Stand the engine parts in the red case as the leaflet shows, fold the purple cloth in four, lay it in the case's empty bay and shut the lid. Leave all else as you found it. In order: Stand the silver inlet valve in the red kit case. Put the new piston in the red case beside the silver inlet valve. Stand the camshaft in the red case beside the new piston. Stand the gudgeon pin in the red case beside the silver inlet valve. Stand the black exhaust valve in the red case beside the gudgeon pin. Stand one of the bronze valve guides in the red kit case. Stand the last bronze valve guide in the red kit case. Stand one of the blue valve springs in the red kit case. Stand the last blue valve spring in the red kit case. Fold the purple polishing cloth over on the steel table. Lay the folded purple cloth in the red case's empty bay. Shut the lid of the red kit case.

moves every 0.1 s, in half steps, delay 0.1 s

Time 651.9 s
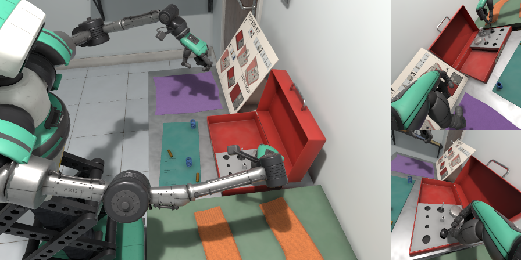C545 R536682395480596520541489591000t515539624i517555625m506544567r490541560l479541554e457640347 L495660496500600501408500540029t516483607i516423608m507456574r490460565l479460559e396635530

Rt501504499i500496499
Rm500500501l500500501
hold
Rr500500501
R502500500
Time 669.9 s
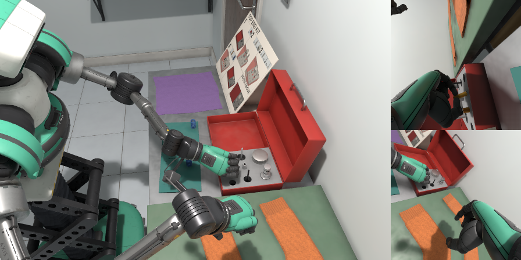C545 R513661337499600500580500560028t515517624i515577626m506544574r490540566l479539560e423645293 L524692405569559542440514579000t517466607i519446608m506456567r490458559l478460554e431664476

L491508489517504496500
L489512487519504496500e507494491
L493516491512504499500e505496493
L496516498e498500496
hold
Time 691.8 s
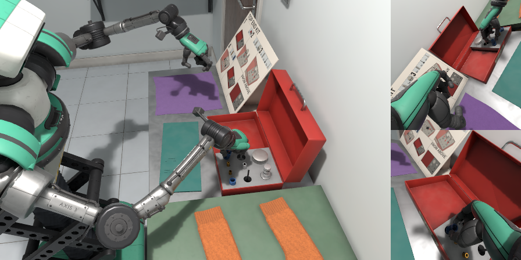C545 R519690420487598513580503560006t515533624i515563625m507545563r490543556l478542551e449656337 L495660496501600501409500540028t516483607i516423607m506457574r490460566l479461559e397638529

R489516507491500487500
R494520503495500491500
R498514500
R500504500
hold
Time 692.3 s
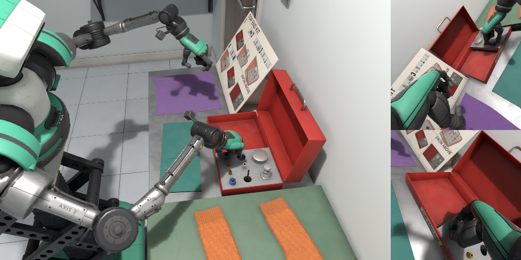C545 R517694421497600506580499560006t515533624i515563625m507545563r490543556l478542551e447658336 L495660496501600501409500540028t516483607i516423607m506457574r490460566l479461559e397638529

hold
hold
Lt501502504i499497506
Lt503509512i498488514
Lt499518517i498478516
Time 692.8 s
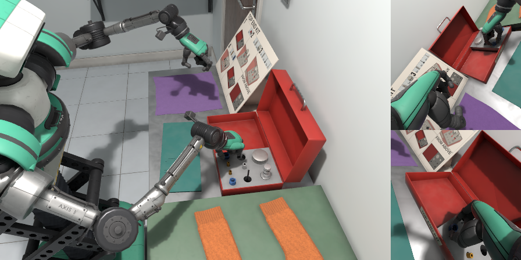C545 R517694421497600506580499560006t515533624i515563625m507545563r490543556l478542551e447658337 L495660496501600501409500540029t516483607i516422609m506457574r490460566l479461559e397638529

Lt496524512i500477509
Lt498520505
Rt502508498 Li501494500
Lt501505499
hold
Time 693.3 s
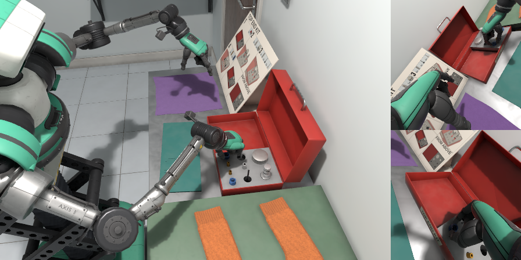C545 R517694421497600506580499560006t515533624i515563625m507545563r490543556l478542551e447658337 L495660496501600501409500540070t515510623i515395624m506457574r490460566l479461559e397638529

hold
hold
Rt500505498i500495499 L481520492496480500500t499491502i500509502
R500498500t500501500i500499500 L462542483494460501500t499485502i500514502
R498496500t500499500i500501500 L452550480494454501500t500483501i500516501
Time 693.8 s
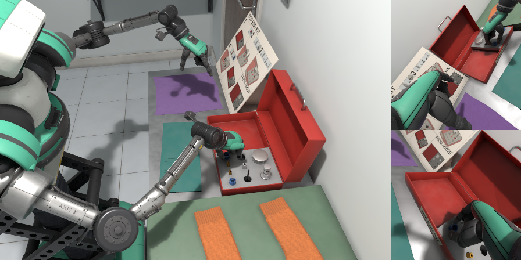C545 R518694421497600506580499560006t515533624i515563625m507545563r490543556l478542551e447658337 L493661495501600500406501535069t515511623i515396624m506457574r490460566l479461559e394638530

R498494500t500498500i500501500 L452548478492454501500t500488500i500511500
R500492500t500498500i500502500 L454548478492454501500t500490500i500510500
R498486502500502500500t500498500i500503500 L458546481492456501500t500489500i500512500
R479468508500510500500t500491500i500507500m500500502r500499502l500499501 L473528489494472501500t500490500i500508500m500500499r500500499
R456454515500520500500t500487500i500512500m500499506r500500504l501498505 Lt500500499i500500499m500499500r500500501
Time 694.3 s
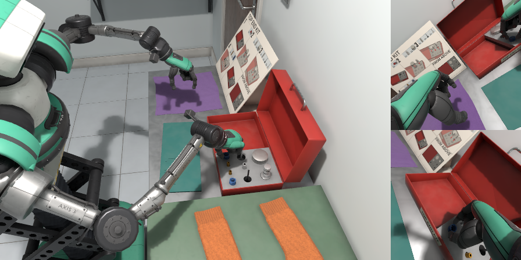C545 R517693421497600506580499560010t515530624i515566625m507545563r490543556l478542551e447658337 L481675489502600494400501493037t515490625i515418626m506457574r490460566l479461559e382633533

R437456523500530502500i500509500r500499504l500499503 L498500500t500498500i500502500m500500501r500500501
R426466527500536502500m500500506r500497504l501498504e499504510 Lt501494499i501510499m500500499r500500499
R422470531500538502500m500500506r500497504l501498503 Lt501479497i502524496m500500497r500500497l500500498
R420470531500538502500r500499504 Lt500499500i500499500m500501500r500500499l500500501
R420472531500536502500r500501503l500500502 Li499492501m500500501r500500501l500500501
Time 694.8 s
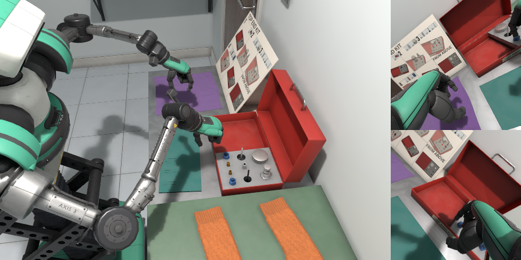C545 R501682427499600508594499535028t515517624i515577625m507544571r490540562l479539556e447659338 L480676489502600492401501489020t516479624i516431624m506456573r490460565l479461559e381632533

R428474528500534502500m500500501r500500502 Lm500500502
R456484517498522502500r500500502l500500501
Rl500500501
hold
hold
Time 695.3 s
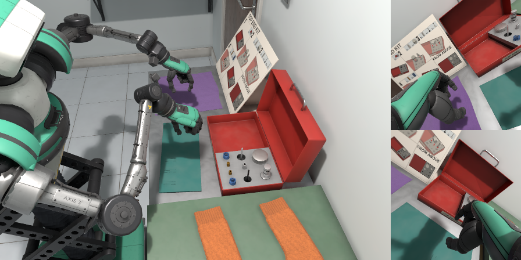C545 R487677432500600508599499512028t515517624i515577625m507544574r490540565l479538559e447661346 L480676489502600492401501489028t515483624i515423625m506457574r490460566l479461560e381633533

hold
B500505500
B501515500
B502525500
B503534500
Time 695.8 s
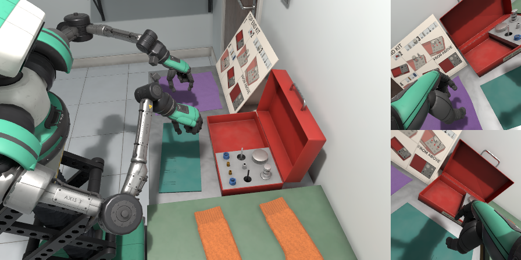C545 R487677434499600508599500513028t515517624i515577625m507544574r490540566l478539559e447661349 L480675491502600493401501489029t515483624i515423625m506457574r490460566l479461560e381633536

B504542499
R500500504500500500500 B504549499
B504553499
B505556499
B505557500
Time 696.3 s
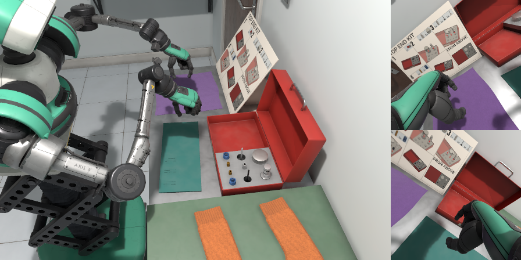C545 R486677458499600508599500512028t515517624i515577625m507544574r490540566l478539559e446661373 L479676515502600492401501489029t515483624i515423625m506457574r490460566l479461560e380633560

B504555500
B504551499
B504546499
B503539500
B502531500
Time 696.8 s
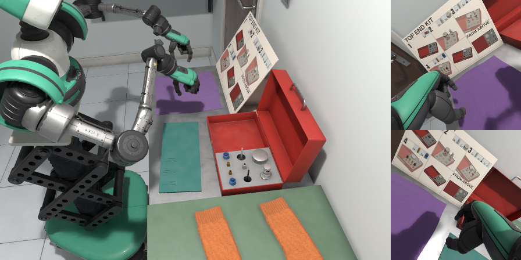C545 R485677487499600507599500512028t515517624i515577625m507544574r490540566l478539559e445661401 L478676544502600492401501489029t515483624i515423625m506457574r490460566l479461560e380633588

B502521500
B501510500
hold
hold
hold
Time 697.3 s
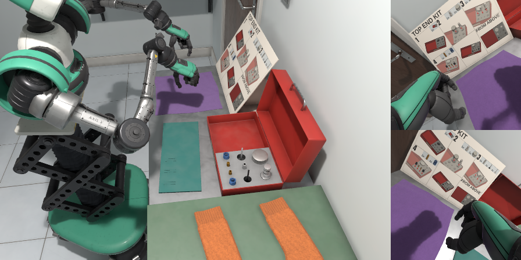C545 R485677497499600507599500512028t515517624i515577625m507544574r490540566l478539559e445661411 L478676553502600492401501489029t515483624i515423625m506457574r490460566l479461560e379632598

hold
R499532506 L499534506
R498566504 L500566504
R498580502 L500580502
R500576502 L500578502
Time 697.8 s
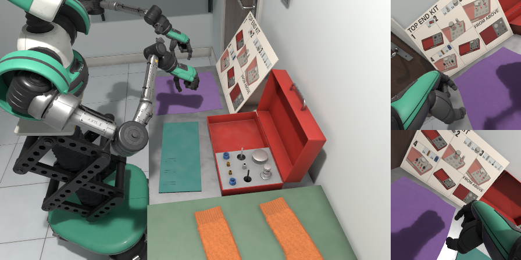C545 R484684497499600508599500512028t515517624i515577625m507544574r490540566l478539559e443664410 L478683554501600492401501489029t515483624i515423625m506457574r490460566l479461560e379634598

R500570502 L500572504
R498560504e487514492 L499560506
R498536502 L498534502
L498512500
L500500498500500500500
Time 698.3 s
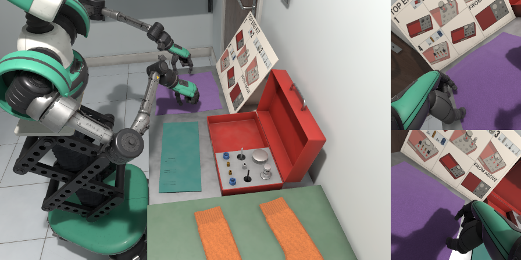C545 R484700498499600508599500512028t515517624i515577625m507544574r490540566l478539559e439668408 L478700554501600492401500489029t515483624i515423625m506457574r490460566l479461560e379639596

hold
R500498500500500502500 L500498500
hold
R500506500 L500506500
R502520500 L502520500
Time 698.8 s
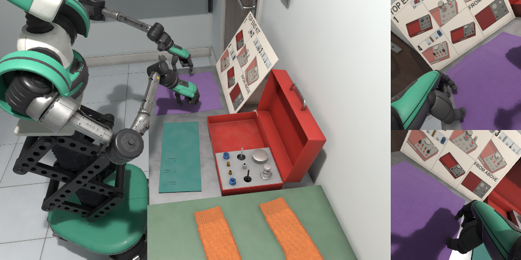C545 R484700497499600508599500512028t515517624i515577625m507544574r490540566l478539559e439668408 L478700554501600492401500489029t515483624i515423625m506457574r490460566l479461560e379639596

R502526500 L502526500
R502524500 L502522500
R500516500 L500514500
R498508500 L498508500
hold
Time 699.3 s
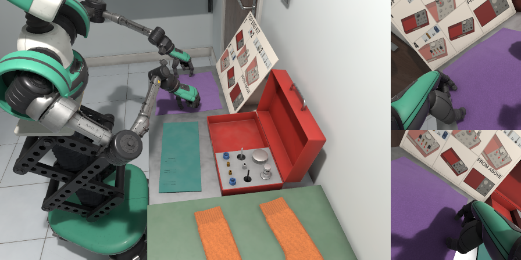C545 R485705498499600508599500512028t515517624i515577625m507544574r490540566l478539559e437670408 L478705554501600492401501490029t515484624i515423625m506457574r490460566l479461560e379642596

L500508500
hold
Rt500499500
Ri500500501
R502508500t500504500i500496500 Lt500495500i500505500
L502508500
Ri500495500 Li500505500
R500508498t500504500i500496500 L500508502t500496500i500505500
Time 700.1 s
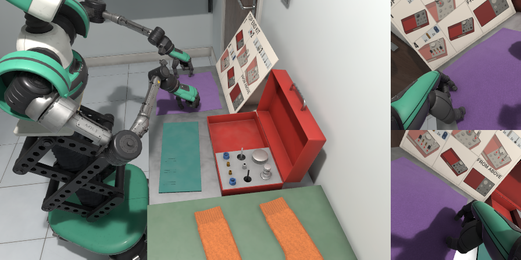C545 R485705498499600508599500512025t515519624i515575625m507544574r490540566l478539559e437670408 L478705554501600492401501490025t515481624i515426625m506457574r490460566l479461560e380642595

Rt500504500i500496500 L498508502t500496500i500505500
Rt500504500i500495500 Li500505500
R498508500t500504500 Lt500497500i500505500
Ri500496500 Lt500496500i500505500
Rt499504500i500495500 Li500505500
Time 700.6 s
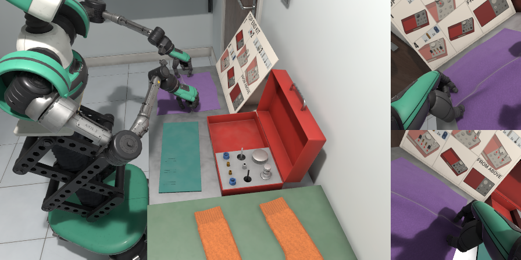C545 R485705498499600508599500512019t516523624i515569625m507544574r490540566l478539559e437670408 L478705554502600492401501490018t515477624i515432625m506457574r490460566l479461560e379642596

Rt499504500 Lt500496500i500505500
Rt499504500i500496500 Lt500496500i500505500
Rt499504500i500495500 Li500505500
Rt500504500 Lt500496500i501506500
Rt500504500i501495500 Lt500496500i501506500
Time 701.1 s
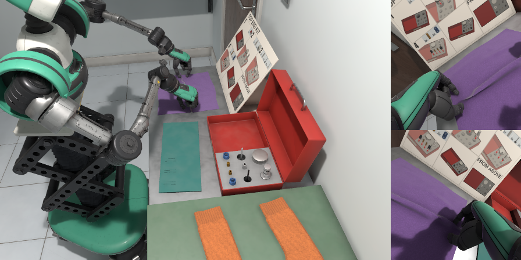C545 R484705498499600508599500512012t515527624i515564625m507544574r490540566l478539559e437670408 L478705554502600492401501490010t515473624i515439626m506457574r490460566l479461560e379642596

Rt500504500i501495500 Lt500496500i501506500
Rt500504500i501495500 Lt500496500i501505500
Rt499505500i500495500 Lt500496500i501505499
Ri500495500 Lt500496500i501505499
Rt499505500i500495500 Lt500496500i500504499
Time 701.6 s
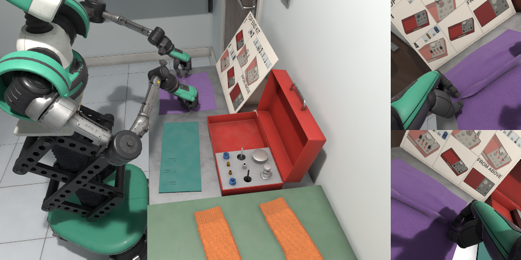C545 R484705498499600508599500512003t516532624i516556626m507544574r490540566l478539559e437670408 L478705554502600492401501490001t515467624i517447626m506457574r490460566l479461560e379642596

Rt500505500i501495500 Lt500496501
Rt500505500i501495499 Lt500496500i500503499
Rt500506500i501494499 Lt499500500
Rt500503499i500497499 Lt500501499
Rt501511496i502489496m500500499r500500499l501501499
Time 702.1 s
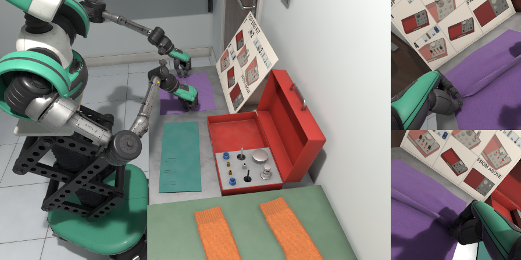C545 R484705498499600508599500512000t515536625i517552626m507544574r490540566l478539559e437670408 L478705554502600492401501490000t515465625i517449625m506457574r490460566l479461560e379642596

Rt501519493i503481492m500500497r500500497l501501498
Rt502524490i504476489l501501497
Rm500500497r500500497 Lt500497500i500501500
Rm500500497r500500497l500500498 Lt501489497i502509496m500500498r500500498l500500498
Rm500500497l500500498 Lt502481493i503517492m500500497r500500497
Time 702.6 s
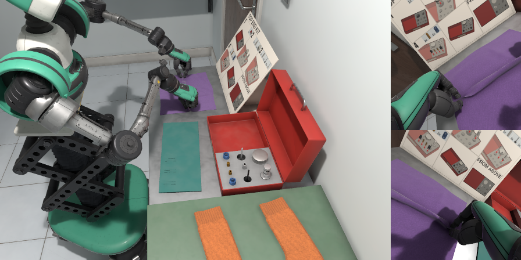C545 R485705498499600508599500512000t516536625i518550625m507544571r490540563l479540556e437670408 L478705554502600492401501490000t515466624i517450625m506457574r490460566l479461560e379642596

Rm500500497r500500497l500500498 Lt502478492i504520490m500500497l501500497
Rm500500497l500501498 Lm500500497r500500497
Rm500500497r500501497l500501498 Lm500500497r500500497l501499498
Rm500500497l500501498 Li504520491m500500497l501499498
Rm500500497r500501498l500501498 Lm500500497r500500497l500500498
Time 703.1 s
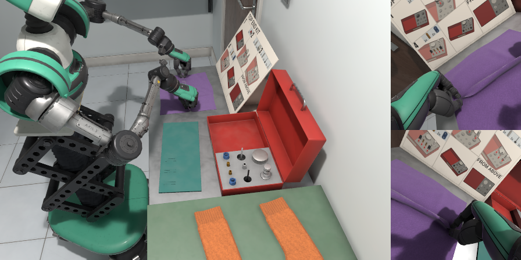C545 R485705498499600508599500512000t515536625i518550625m507544566r490541559l479541553e437670408 L478705554502600492401501490000t515464624i517450625m506456570r490460562l479460556e379642596

R498502498m500501498r500501498 L498500502m500500497l500500498
R494478499l500501499 L494476501i504521490m500500497r500499497l500500498
R488452499r499501499 L488450501500500502500m500500497l500499498
R478432499500500502500r499501499 L478432498r500499498l500499498
R468428496500500504500e515482506 L468428494500500504500m500499498r499499498l500499498
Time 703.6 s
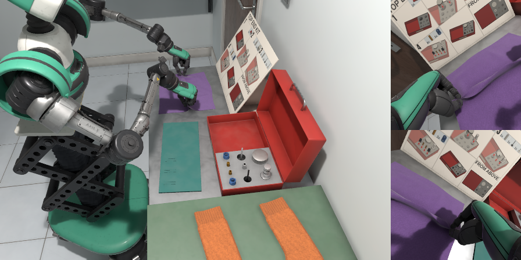C545 R483700498499600508599501512000t515536625i518550625m507545563r490542556l478542551e438669408 L477700554501600492401500489000t515465624i517450625m506456565r490459558l479460553e378638597

R462426496499500506500e517480508 L462428496499500508500
R460430495499500508500e515484512 L458430495499500508500r499499499l500499499
R456436497497500508500 L456436495499502508500r500498499
R452444495497500510500 L452444495499502510500
R450450494499500512500e513482514 L450450494499500512500
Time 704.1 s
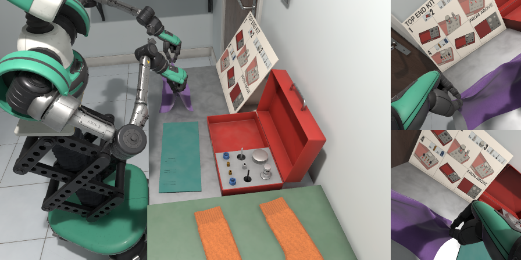C545 R473681496494600507599506512000t515536625i518550625m507545563r490543556l478542551e442665411 L467681553496600492401495489000t515465624i517450625m506455563r490458556l478458551e372623599

R454460495499500510500e520474504 L454460495499500512500
R474478497e514480502 L474478497
hold
hold
R500500500500500502500
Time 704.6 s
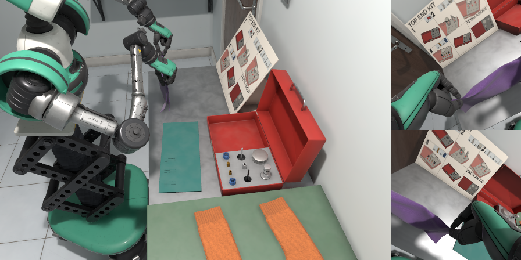C545 R464673495488599506599511512000t515536625i518550625m507545563r490543556l478542551e445661412 L458673552489599491401489489000t515465624i517450625m506455563r490457556l478458551e366613599

hold
hold
hold
hold
hold
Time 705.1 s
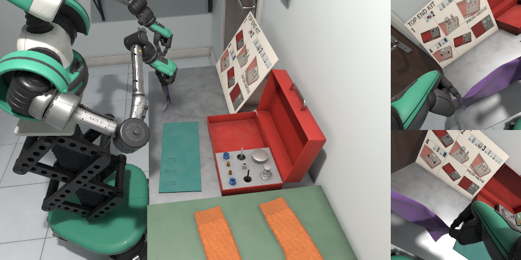C545 R464673495487599506599512512000t515536625i518550625m507545563r490543556l478542551e445661412 L458673552489599491401488489000t515465624i517450625m506455563r490457556l478458551e366613599

hold
R522518502500500504500 L522516502500500504500
R546534505499500510500 L546532505499500510500
R562536507499500512500 L562536507499500512500
R566526507499500512500 L566528507499500512500
